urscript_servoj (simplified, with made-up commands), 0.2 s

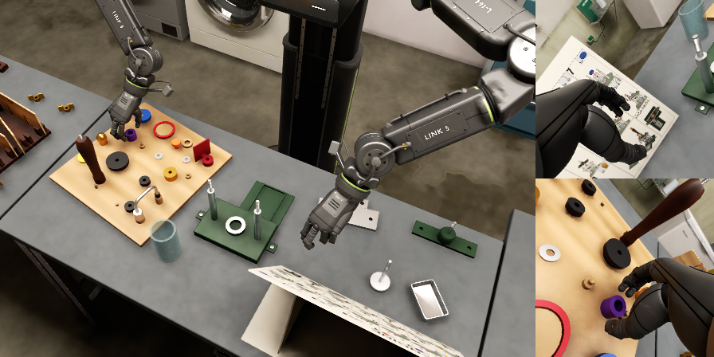R joints 64 71 -123 116 -2 -54 106, 367 -348 40, -2 -12 -99, 99 -17 0, 41, tips 13 13 105, 20 66 106, 5 66 105, -8 34 55, -18 32 50. L joints 93 62 -123 113 43 -35 58, 497 239 173, 0 0 -100, -94 35 0, 50, tips 13 -8 105, 20 -70 106, 5 -71 105, -9 -34 56, -18 -33 50. Torso joints 802. Base. Camera 964 340 985, -53 -25 -81, -45 89 2
right: servoj([1.1133, 1.2429, -2.1514, 2.0265, -0.0429, -0.9425, 1.8523])
right: rq_move(126)
right: set_thumb([0.013, 0.013, 0.105])
right: set_index([0.020, 0.066, 0.106])
right: set_middle([0.005, 0.066, 0.105])
right: set_ring([-0.008, 0.034, 0.055])
right: set_little([-0.018, 0.032, 0.050])
left: servoj([1.6248, 1.0865, -2.1548, 1.9754, 0.7452, -0.6023, 1.0132])
left: rq_move(98)
left: set_thumb([0.013, -0.008, 0.105])
left: set_index([0.020, -0.070, 0.106])
left: set_middle([0.005, -0.071, 0.105])
left: set_ring([-0.009, -0.034, 0.056])
left: set_little([-0.018, -0.033, 0.050])
set_torso([0.802])
set_base([0.000, 0.000, 0.0000])

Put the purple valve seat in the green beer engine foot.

right: servoj([1.0953, 1.2263, -2.1483, 2.0053, -0.0570, -0.9396, 1.8712])
left: servoj([1.6248, 1.0871, -2.1547, 1.9763, 0.7444, -0.6026, 1.0136])
left: rq_move(97)
left: set_little([-0.017, -0.033, 0.050])
set_base([0.000, 0.000, -0.0001])
